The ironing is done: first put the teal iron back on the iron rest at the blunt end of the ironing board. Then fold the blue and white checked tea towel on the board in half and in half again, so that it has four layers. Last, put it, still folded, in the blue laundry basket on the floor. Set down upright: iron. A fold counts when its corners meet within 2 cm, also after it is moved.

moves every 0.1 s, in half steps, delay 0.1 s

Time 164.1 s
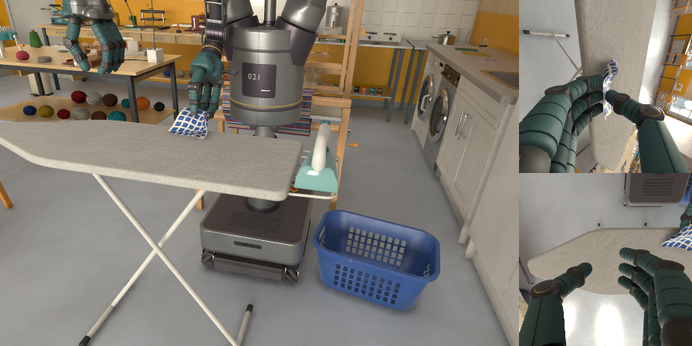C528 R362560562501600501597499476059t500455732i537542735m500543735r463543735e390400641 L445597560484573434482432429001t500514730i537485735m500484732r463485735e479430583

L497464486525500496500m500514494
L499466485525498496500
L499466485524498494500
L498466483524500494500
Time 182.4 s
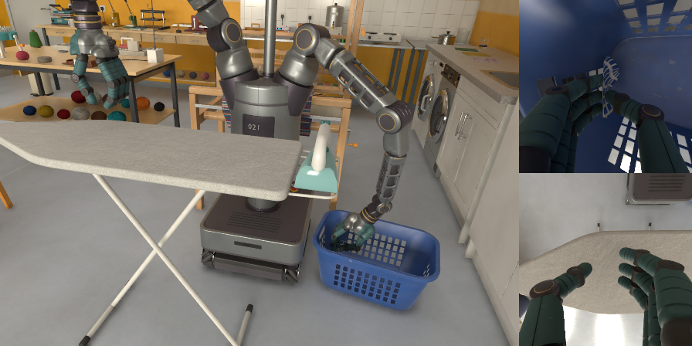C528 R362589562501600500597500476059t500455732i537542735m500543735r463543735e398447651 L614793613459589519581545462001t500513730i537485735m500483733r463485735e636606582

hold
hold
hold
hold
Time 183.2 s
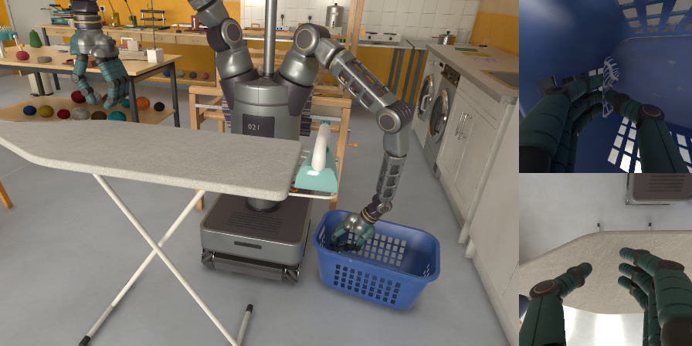C528 R362589562501600501597499476059t500455732i537542735m500543735r463543735e398447651 L614793613459589519581545462001t500513730i537485735m500483733r463485735e636606582

hold
hold
L511512495
L523526488
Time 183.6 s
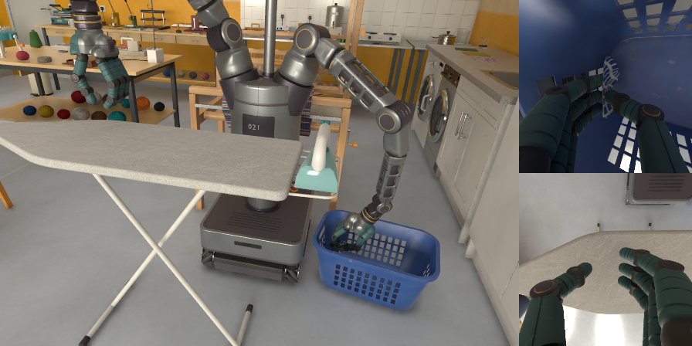C528 R362589562501600501597499476059t500455732i537542735m500543735r463543735e398447651 L614794612459589519581545462001t500513730i537485735m500483733r463485735e636607582

L531538486
L533540485500500500500
L536540486
L538536483497500495500
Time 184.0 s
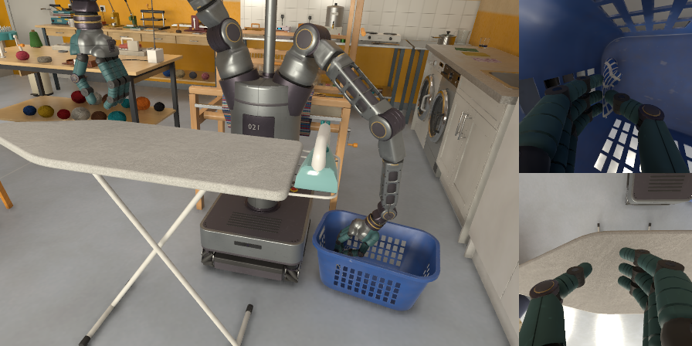C528 R362589562501600500597499476059t500455732i537542735m500543735r463543735e398447651 L621802609458589520580546463001t500513730i537485735m500483733r463485735e630618586

L540532482496500493500
L544528480495500491500
L545524479495500489500
L546522481493500486500
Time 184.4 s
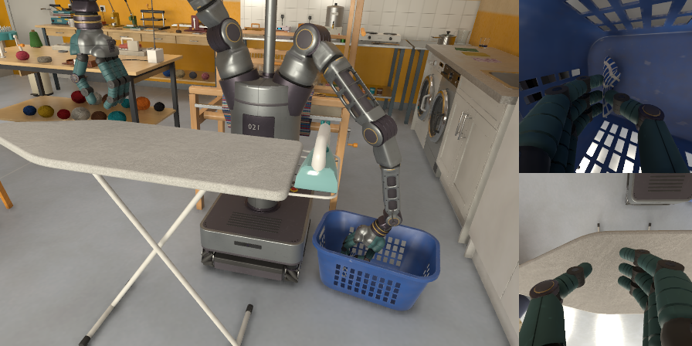C528 R362589562501600500597499476059t500455732i537542735m500543735r463543735e398447651 L629808605461590518582543462001t500513730i537485735m500483733r463485735e627625591

L545518479491500482500
L544514482490500480500e513488500
L542512481489500479500e517484498
L536512483490500480500e513488500
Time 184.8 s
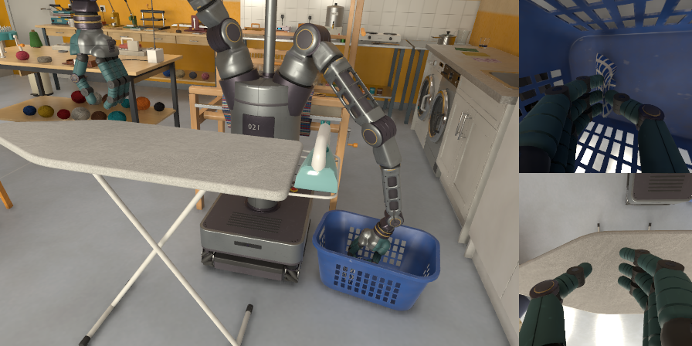C528 R362589562501600501597499476059t500455732i537542735m500543735r463543735e398447651 L639813601472595513586531460001t500513730i537485735m500483733r463485735e628624592

L532514484490498480500e509494500
L530516489493500481500e507498505
L528518488492500480500e509502509
L528520488490500480500
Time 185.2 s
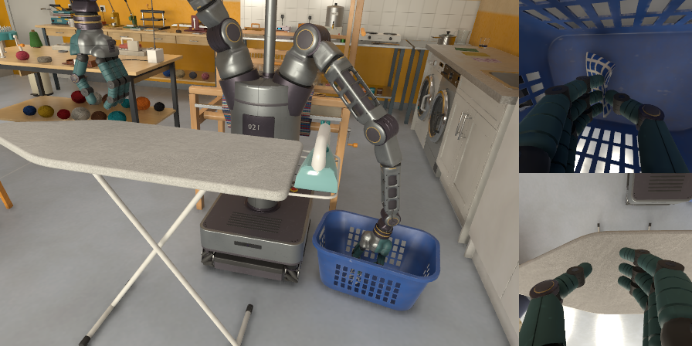C528 R362589562501600501597499476059t500455732i537542735m500543735r463543735e398447651 L646816598485599508589517459001t500513730i537485735m500483733r463485735e630623593

L525522487491500482500
L526522489491500482500
L523520488492500484500
L520516492493500486500
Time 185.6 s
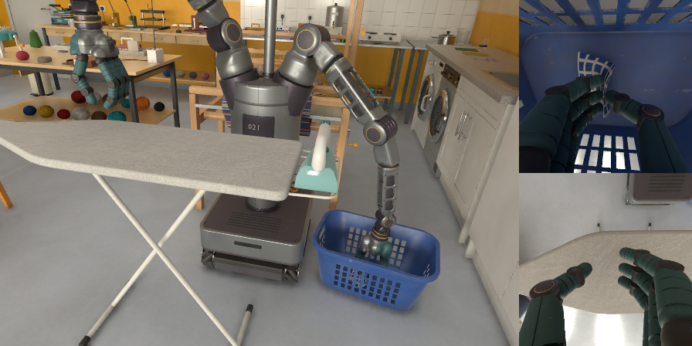C528 R362589562501600500597499476059t500455732i537542735m500543735r463543735e398447651 L651821596495600503591506458001t500513730i537485735m500483733r463485735e630625596

L513508491
L507500496495500496500
hold
hold
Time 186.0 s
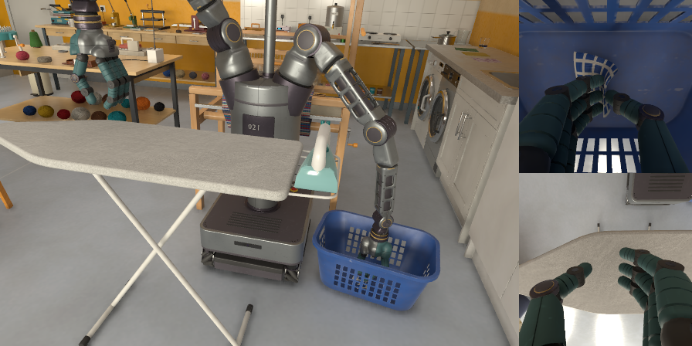C528 R362589562501600501597499476059t500455732i537542735m500543735r463543735e398447651 L653822594500600500591500458001t500513730i537485735m500483733r463485735e631627599

L500498500
hold
Lt500507502i500497499m500499502r500498499
L502496499t500515502i500491499m500493502r500491499
